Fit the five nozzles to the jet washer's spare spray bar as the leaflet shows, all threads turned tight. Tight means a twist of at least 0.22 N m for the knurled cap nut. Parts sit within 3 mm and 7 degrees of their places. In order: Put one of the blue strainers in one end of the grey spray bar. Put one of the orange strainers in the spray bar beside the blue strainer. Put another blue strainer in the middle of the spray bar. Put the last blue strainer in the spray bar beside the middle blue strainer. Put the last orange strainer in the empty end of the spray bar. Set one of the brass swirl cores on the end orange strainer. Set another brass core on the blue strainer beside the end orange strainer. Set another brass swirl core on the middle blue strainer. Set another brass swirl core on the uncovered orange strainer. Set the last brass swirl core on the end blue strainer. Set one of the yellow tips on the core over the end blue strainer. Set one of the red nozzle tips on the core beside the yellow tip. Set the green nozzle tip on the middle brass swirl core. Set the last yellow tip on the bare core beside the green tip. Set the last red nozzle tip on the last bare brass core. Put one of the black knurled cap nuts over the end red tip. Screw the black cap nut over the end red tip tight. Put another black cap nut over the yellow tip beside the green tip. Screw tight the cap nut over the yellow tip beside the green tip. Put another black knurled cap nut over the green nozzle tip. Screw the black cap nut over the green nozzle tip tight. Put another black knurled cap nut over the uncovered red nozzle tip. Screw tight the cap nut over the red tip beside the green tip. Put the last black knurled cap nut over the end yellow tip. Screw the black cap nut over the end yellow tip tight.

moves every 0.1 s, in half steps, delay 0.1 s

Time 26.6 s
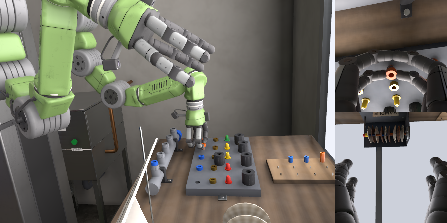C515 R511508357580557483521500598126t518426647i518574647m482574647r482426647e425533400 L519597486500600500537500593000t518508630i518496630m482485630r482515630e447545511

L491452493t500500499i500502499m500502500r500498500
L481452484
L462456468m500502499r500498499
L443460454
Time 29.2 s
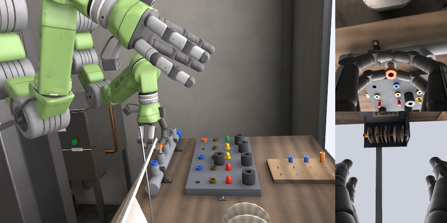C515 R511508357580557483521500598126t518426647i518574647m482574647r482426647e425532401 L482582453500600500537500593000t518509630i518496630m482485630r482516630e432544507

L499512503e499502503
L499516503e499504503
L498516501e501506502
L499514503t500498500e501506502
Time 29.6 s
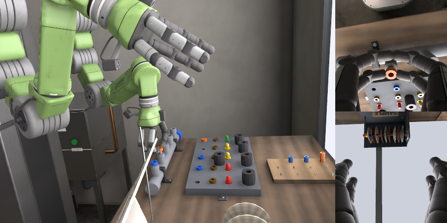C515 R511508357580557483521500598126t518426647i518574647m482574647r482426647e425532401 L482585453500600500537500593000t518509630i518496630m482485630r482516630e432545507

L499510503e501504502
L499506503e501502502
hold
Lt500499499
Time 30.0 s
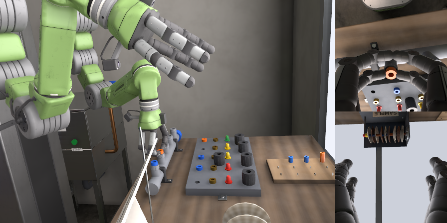C515 R511508357580557483521500598126t518426647i518574647m482574647r482426647e425533400 L482587453500600500537500593000t518509630i518496630m482485630r482516630e432545508

hold
L498500501
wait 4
Lt500500499i500501498m500502499r500498499
Lt500506501i500493500m500497500r500503500
Lt500515501i500481501m500491501r500509501
Lt500517501i500477501m500488501r500511501
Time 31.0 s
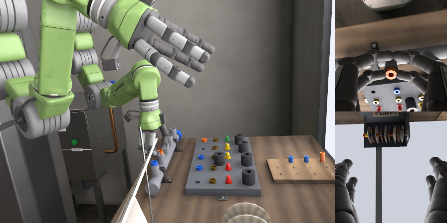C515 R511508357580557483521500598126t518426647i518574647m482574647r482426647e425533400 L482587453500600500537500593000t518511630i518495630m482484630r482517630e432545508

Li500483500
L499498503m500495500
L499496503
L499492503
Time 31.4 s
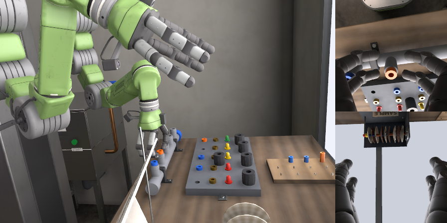C515 R511508357580557483521500598126t518426647i518574647m482574647r482426647e425533400 L482587453500600500537500593039t518528631i518473631m482473631r482527631e432545508

L499484503
L501476502
L518478497
L542486492
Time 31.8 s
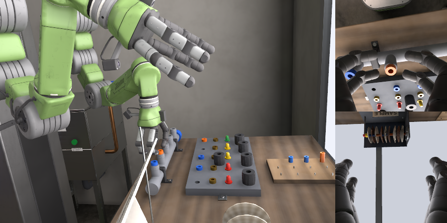C515 R511508357580557483521500598126t518426647i518574647m482574647r482426647e425533400 L482583453500600500537500593040t518528631i518472630m482472631r482528631e433543506

L567496489
L583504487
L589512485
L587518485
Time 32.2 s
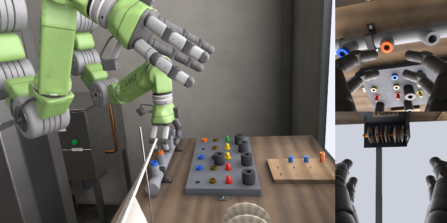C515 R511509357580557483521500598126t518426647i518574647m482574647r482426647e425533400 L497583450499600500537500593040t518528631i518472630m482472631r482528631e444541499

L568526488
L546530493
L523526498
L509518501
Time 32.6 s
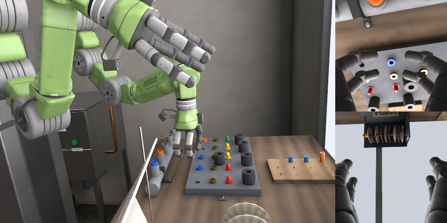C515 R511509357580557483521500598126t518426647i518574647m482574647r482426647e425533400 L511589448499600501537500593040t518528631i518472630m482472631r482528631e452540495

L501510502
hold
hold
L496512501t500496500i500503500m500503500r500497500
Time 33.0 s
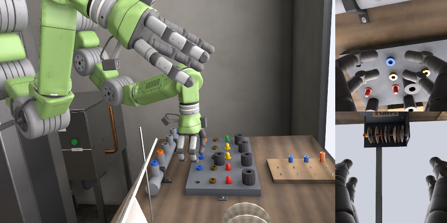C515 R511508357580557483521500598126t518426647i518574647m482574647r482426647e425533400 L511591447500600500537500593040t518528631i518472630m482472631r482528631e452540495

L496526501t500493500i500505500m500505500r500495500
L496532501i500505500m500505500r500495500
L498532501i500505500m500505499r500495499
L499528503i500505500m500505500r500495500
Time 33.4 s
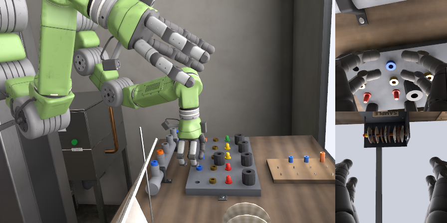C515 R511509357580557483521500598126t518426647i518574647m482574647r482426647e425533400 L511597447500600500537500593029t518521631i518477630m482477631r482523631e451542495

L499520503t500499500i500505500m500505500r500495500
L499512503t500498500i500505500m500505500r500495500
L499506503t500497500i500505500m500505500r500495500
L499502503t500496500i500505500m500505500r500495500
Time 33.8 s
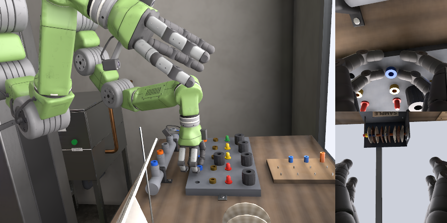C515 R511508357580557483521500598126t518426647i518574647m482574647r482426647e425533400 L511601447500600500537500593021t518519631i518483630m482483631r482517631e451543495

Lt500496500i500505500m500501500r500499500
Lt500496499i500505500m500499499r500500499
Lt500496499i500505500
Lt500496500i500505500
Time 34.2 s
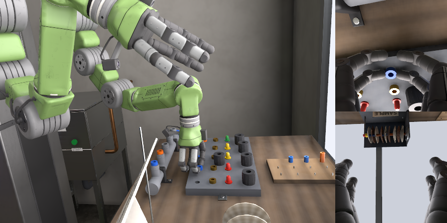C515 R511508357580557483521500598126t518426647i518574647m482574647r482426647e425533400 L511601447500600500537500593010t518514631i518488631m482483630r482516630e451543495

Lt500496500i500505500
Lt500497500i500505500
Lt500497500
Lt500497500
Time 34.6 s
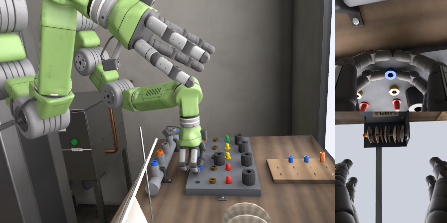C515 R511508357580557483521500598126t518426647i518574647m482574647r482426647e425533400 L511601447500600500537500593000t518510630i518494631m482483630r482516630e451543496

Lt500497500
Lt500497500
Lt500496500
Lt500500499i500503498m500502500r500498500
Lt500499497i500507496m500505498r500495498
Lt500497496i500510494m500508497r500492497
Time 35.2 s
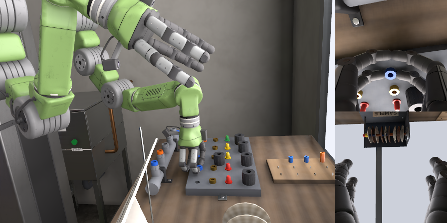C515 R511508357580557483521500598126t518426647i518574647m482574647r482426647e425533400 L511601447500600500537500593000t518507631i518494631m482483630r482516630e451543495

hold
L499496503m500507497r500493497
L499490503
L498480501
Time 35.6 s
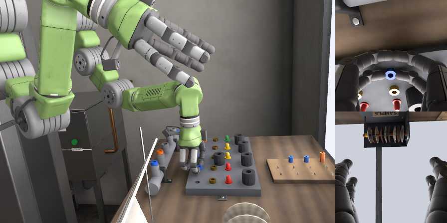C515 R511509357580557483521500598126t518426647i518574647m482574647r482426647e425533400 L511601447500600500537500593000t518508630i518496630m482484630r482515630e451543496

L498470501
L498462501
L499456503t500497498i500505497m500504498r500496498
L493452509t500499500i500501499m500501500r500499500
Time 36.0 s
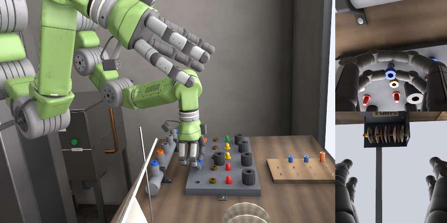C515 R511508357580557483521500598126t518426647i518574647m482574647r482426647e425533400 L511594447500600500537500593000t518508630i518496630m482484630r482515630e451541495

L485452517t500500499
L467452532t500500499
L450456548m500502499r500498499
L436464562t500499500
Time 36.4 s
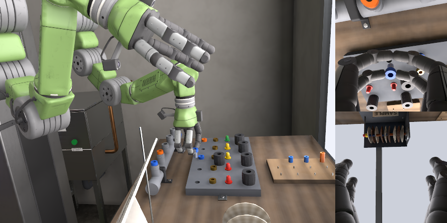C515 R511509357580557483521500598126t518426647i518574647m482574647r482426647e425533400 L506584452500600500537500593000t518509630i518496630m482484630r482515630e446541500

L430474568
L434486567
L440494560
L452500549
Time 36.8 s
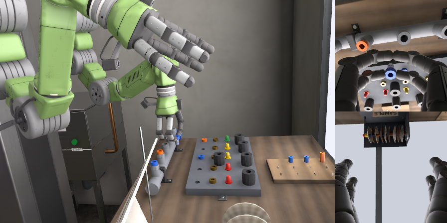C515 R511508357580557483521500598126t518426647i518574647m482574647r482426647e425533400 L493579465501600499537500593000t518509630i518496630m482484630r482515630e433542511

L463504536
L475506525
L486506514i500502499
L492504507
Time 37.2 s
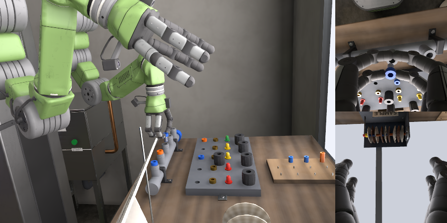C515 R511508357580557483521500598126t518426647i518574647m482574647r482426647e425533400 L486580472500600500537500593000t518509630i518496630m482484630r482515630e427543515

Lt500498499i500503499
hold
hold
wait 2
L499502503
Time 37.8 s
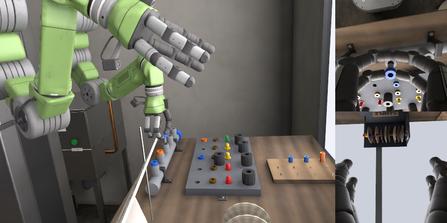C515 R511508357580557483521500598126t518426647i518574647m482574647r482426647e425533400 L485580472500600500537500593000t518509630i518496630m482484630r482515630e427543515

L501506502i500502498
L500506500
L498506501e499498503
L497508503i500502499e497498503
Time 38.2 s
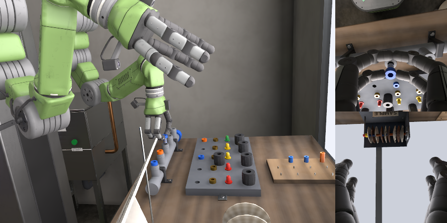C515 R511508357580557483521500598126t518426647i518574647m482574647r482426647e425532400 L486582472500600500537500593000t518509630i518496630m482484630r482515630e426543515

L497510503e499502503
L498512501e496506501
L498514501
L498516501
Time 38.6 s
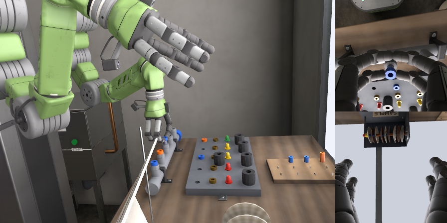C515 R511508357580557483521500598126t518426647i518574647m482574647r482426647e425533400 L486584472500600500537500593000t518509630i518496630m482484630r482515630e426543516

L499514503
L499510503
L498506501
hold
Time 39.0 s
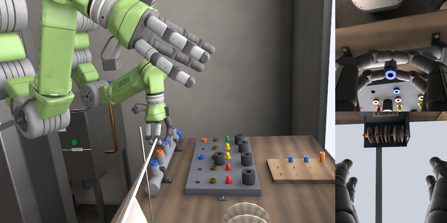C515 R511508357580557483521500598126t518426647i518574647m482574647r482426647e425533400 L485587472500600500537500593000t518509630i518496630m482484630r482515630e425545516

hold
L499500503
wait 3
L498500501500498500500
Lt500502500i500498499m500500499r500500499
Lt500510501i500488501m500495500r500506500
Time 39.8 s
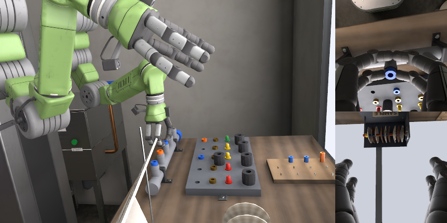C515 R511508357580557483521500598126t518426647i518574647m482574647r482426647e425533400 L485587472500600500536500593000t518509630i518496630m482484630r482515630e425545516

Lt500517502i500479501m500490501r500511501
Lt500516501i500480501m500490501r500511501
L499498503
L499496503
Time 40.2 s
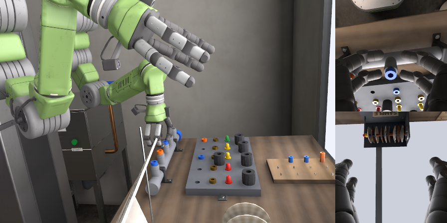C515 R511508357580557483521500598126t518426647i518574647m482574647r482426647e425533400 L485587472500600500536500593034t518526631i518476631m482474631r482526631e425545516

L499492503
L498482501
L502476499
L520480496
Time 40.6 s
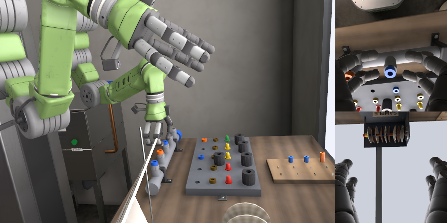C515 R511508357580557483521500598126t518426647i518574647m482574647r482426647e425533400 L486585473500600500536500593040t518528631i518473631m482473631r482528631e426544516

L543488494
L567494489
L582502485
L588512483
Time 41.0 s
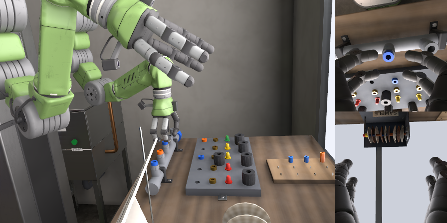C515 R511508357580557483521500598126t518426647i518574647m482574647r482426647e425533400 L494583471500600500536500593040t518528631i518472631m482473631r482528631e433542511

L586520484
L568526488
L546530493
L525526497
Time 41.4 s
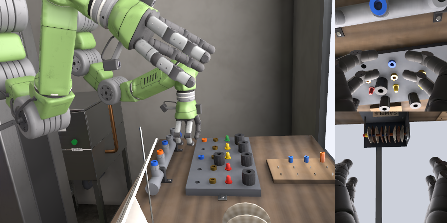C515 R511509357580557483521500598126t518426647i518574647m482574647r482426647e425533400 L513588467499600501536500593040t518528631i518472631m482473631r482528631e449541504

L508518499
L500510500
hold
hold
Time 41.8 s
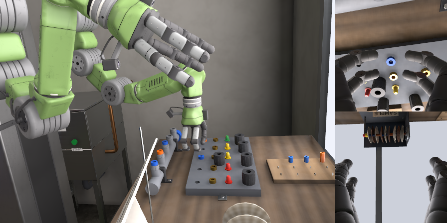C515 R511508357580557483521500598126t518426647i518574647m482574647r482426647e425533400 L515591466500600500536500593040t518528631i518472631m482473631r482528631e449542504

hold
L497512503t500494500i500503500m500503500r500497500
L497526503497500499500t500492500i500505500m500505500r500495500
L497532503t500493499i500505500m500505500r500495500
